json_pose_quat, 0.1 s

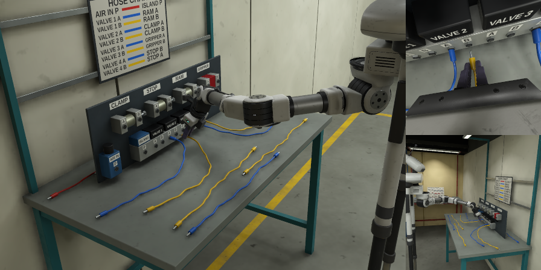R 919 73 64, 50 -1 -87, -1 -100 0, 12. Base. Camera -54 1337 769, 53 -75 -41, -83 -56 -4
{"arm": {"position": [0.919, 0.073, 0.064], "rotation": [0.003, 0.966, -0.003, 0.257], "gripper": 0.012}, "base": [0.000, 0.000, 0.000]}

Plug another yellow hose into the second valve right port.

{"arm": {"position": [0.921, 0.073, 0.063], "gripper": 0.000}}
